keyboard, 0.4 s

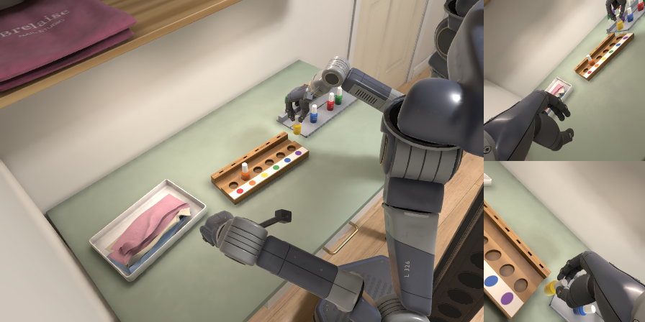R 122 787 990, 0 100 1, -78 -1 63, 8, tips 15 34 124, 24 58 125, 6 58 126, -10 41 57, -21 41 52. L -91 737 475, -4 100 7, 47 9 -88, 21, tips 15 -28 124, 23 -65 125, 6 -65 125, -10 -40 66, -21 -39 59. Base. Camera 895, -6 70 71, 100 8 0

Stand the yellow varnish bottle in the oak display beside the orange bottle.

R> a40 r5 s43 q2 x8 ring -1 1 0 little 0 1 -1
